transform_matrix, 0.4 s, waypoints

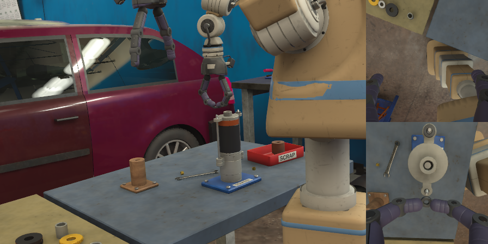R 340 -167 246, 0 0 -100, -92 39 0, 9, tips 0 -14 130, 0 12 131. L 301 240 426, 0 0 -100, 0 -100 0, 126, tips 0 75 146, 0 -74 147. Base. Camera -159 1047 470, 44 -88 -19, -90 -43 -7
right matrix: -0.394 -0.919 0.001 0.340 -0.919 0.394 -0.001 -0.167 0.001 -0.001 -1.000 0.246; gripper: 0.009; thumb: 0.000 -0.014 0.130; index: 0.000 0.012 0.131
left matrix: 1.000 0.000 -0.001 0.301 0.000 -1.000 0.001 0.240 -0.001 -0.001 -1.000 0.426; gripper: 0.126; thumb: 0.000 0.075 0.146; index: 0.000 -0.074 0.147
base: 0.000 0.000 0.000

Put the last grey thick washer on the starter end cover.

right matrix: -0.393 -0.919 0.001 0.339 -0.919 0.393 0.001 -0.167 -0.001 -0.001 -1.000 0.240; gripper: 0.000; thumb: 0.000 -0.011 0.129; index: 0.000 0.007 0.128
left matrix: 1.000 0.000 -0.001 0.301 0.000 -1.000 0.000 0.240 -0.001 0.000 -1.000 0.426
